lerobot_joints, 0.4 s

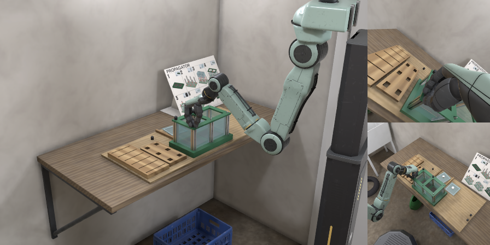R joints 4 8 124 -7 -95 8, 578 -42 1038, 1 -2 -100, 97 -26 1, 3, tips 19 46 148, 31 69 150, 7 69 150, -13 51 67. Torso joints 750. Base. Camera -345 1640 1913, 46 -79 -41, -86 -50 0
{"j1.pos": 3.9, "j2.pos": 8.0, "j3.pos": 123.9, "j4.pos": -7.4, "j5.pos": -94.9, "j6.pos": 7.9, "grip.pos": 3, "thumb_x.pos": 19.3, "thumb_y.pos": 46.5, "thumb_z.pos": 148.3, "index_x.pos": 30.9, "index_y.pos": 69.0, "index_z.pos": 149.8, "middle_x.pos": 7.3, "middle_y.pos": 68.9, "middle_z.pos": 149.7, "ring_x.pos": -13.5, "ring_y.pos": 51.4, "ring_z.pos": 67.5, "t1.pos": 749.9, "forward.pos": 0.0, "left.pos": 0.0, "turn_left.pos": 0.0}

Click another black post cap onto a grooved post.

{"j1.pos": 3.9, "j2.pos": 8.7, "j3.pos": 124.1, "j4.pos": -7.5, "j5.pos": -96.2, "j6.pos": 7.6, "grip.pos": 0, "thumb_x.pos": 21.4, "thumb_y.pos": 60.8, "thumb_z.pos": 143.2, "index_x.pos": 28.9, "index_y.pos": 61.3, "index_z.pos": 146.9, "middle_x.pos": 7.3, "middle_y.pos": 61.1, "middle_z.pos": 145.9, "ring_x.pos": -13.4, "ring_y.pos": 51.4, "ring_z.pos": 67.5, "t1.pos": 750.2, "forward.pos": 0.0, "left.pos": 0.0, "turn_left.pos": 0.0}
